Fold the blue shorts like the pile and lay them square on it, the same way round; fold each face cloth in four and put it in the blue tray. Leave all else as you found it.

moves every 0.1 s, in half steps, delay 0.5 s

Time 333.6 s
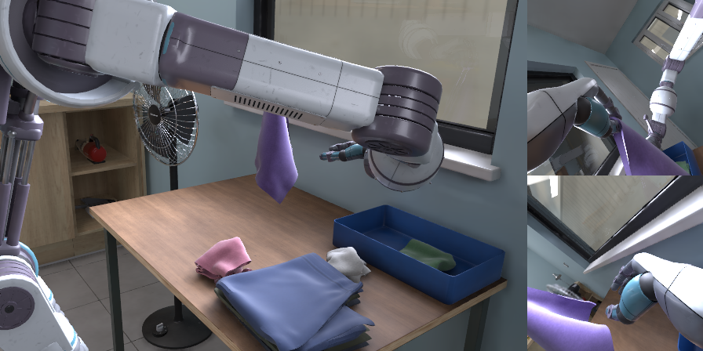C518 R553590584416520551552500586035t521530654i530586654m506586655e555535436 L514542589576554463464582544000t522452654i530432656m506435655e358510645

R473506509503492510500 L492502493500522500500
R477502508505492509500 L493500495500520500500
R479500507505492509500 L493498495500518500500e524484502
R480504505504494507500 L494500497501514502500
R486500503503496505500 L496500498501510502500
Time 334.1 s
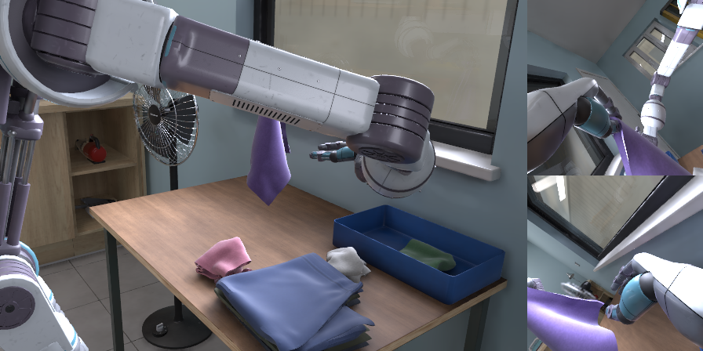C518 R545590586411510545545500589035t521530654i530586654m506586655e554538441 L511542587567554449472582550000t522452654i530432656m506435654e363506646

hold
R498500501
hold
hold
hold
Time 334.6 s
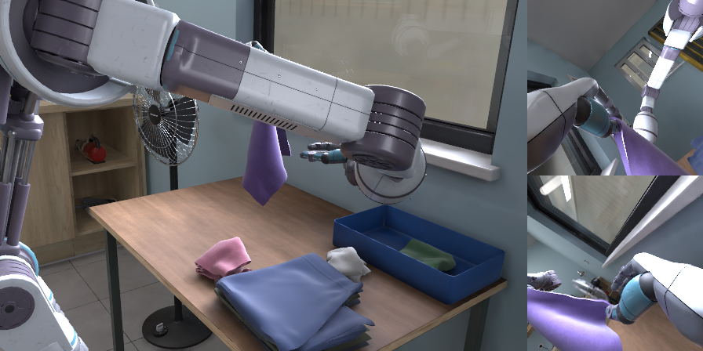C518 R539591588408501538538500592035t521530654i530586654m506586655e553543445 L508542585558554439481582554000t522452654i530432656m506435654e369503646

hold
hold
hold
hold
hold
